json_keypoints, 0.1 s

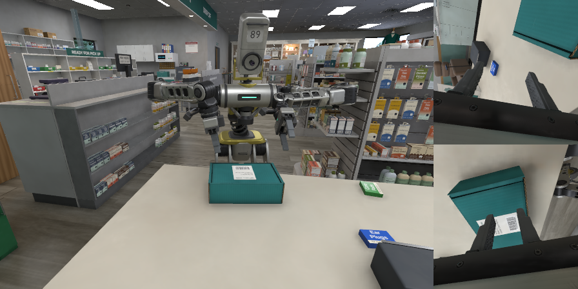R 478 -182 162, 4 21 -98, -100 6 -3, 36. L 483 81 181, 82 -5 -57, -57 3 -82, 70. Base. Camera 1216 -219 446, -94 4 -35, 5 100 0
{"right": {"points": [473.6, -206.8, 278.8, 506.4, -183.7, 162.3, 450.3, -180.1, 160.8]}, "left": {"points": [384.2, 86.7, 249.8, 456.9, 81.8, 144.3, 508.3, 79.3, 218.6]}, "base": [0.0, 0.0, 0.000]}

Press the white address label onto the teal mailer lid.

{"right": {"points": [483.6, -160.5, 252.4, 511.9, -137.1, 135.7, 464.7, -134.1, 134.5]}, "left": {"points": [384.1, 86.7, 249.8, 456.9, 81.8, 144.4, 508.3, 79.2, 218.7]}, "base": [0.2, -0.1, 0.000]}
